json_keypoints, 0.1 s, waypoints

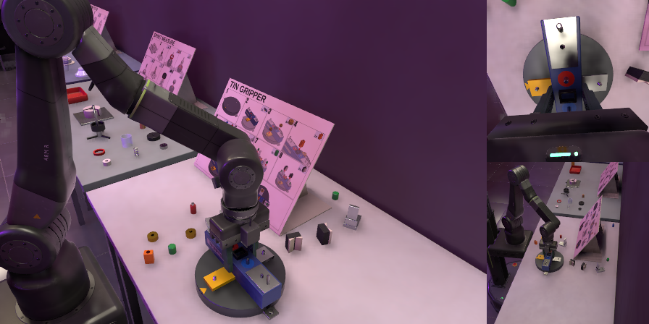R 382 -270 60, 0 0 -100, 100 -5 0, 48. Base. Camera 59 -695 613, 53 68 -51, 79 -61 0
{"arm": {"points": [382.2, -269.9, 179.6, 348.4, -268.6, 59.6, 416.0, -272.3, 59.6]}, "base": [0.0, 0.0, 0.000]}

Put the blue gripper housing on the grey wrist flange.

{"arm": {"points": [381.7, -270.7, 176.2, 353.4, -269.2, 56.0, 411.1, -272.1, 56.3]}, "base": [0.5, -0.4, -0.001]}
